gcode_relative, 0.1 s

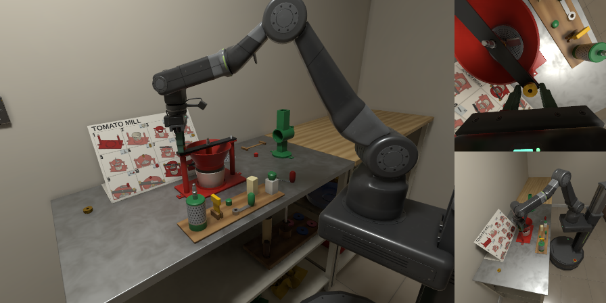R 616 270 192, 0 0 -100, -73 68 0, 38. Base. Camera -53 730 475, 65 -67 -36, -73 -68 -4

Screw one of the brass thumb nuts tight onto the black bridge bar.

G91 G1 X0.0 Y0.0 Z0.3 A0.0 B0.0 C10.4 S43.2
